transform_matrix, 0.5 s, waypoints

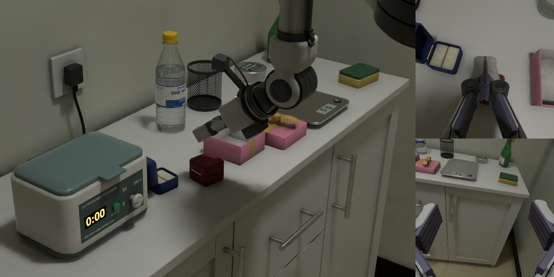R 591 -342 208, 69 72 -7, 71 -67 20, 96. L 592 388 97, 53 58 -62, 74 -67 0, 0. Camera -539 565 646, 89 -15 -44, -15 -99 2
right matrix: -0.093 0.714 0.694 0.591 0.187 -0.672 0.716 -0.342 0.978 0.197 -0.071 0.208; gripper: 0.096
left matrix: 0.414 0.742 0.528 0.592 0.463 -0.670 0.580 0.388 0.784 0.005 -0.621 0.097; gripper: 0.000

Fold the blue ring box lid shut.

right matrix: -0.093 0.713 0.695 0.591 0.189 -0.672 0.716 -0.340 0.977 0.198 -0.072 0.208
left matrix: 0.354 0.797 0.490 0.587 0.469 -0.605 0.644 0.439 0.809 0.002 -0.588 0.113
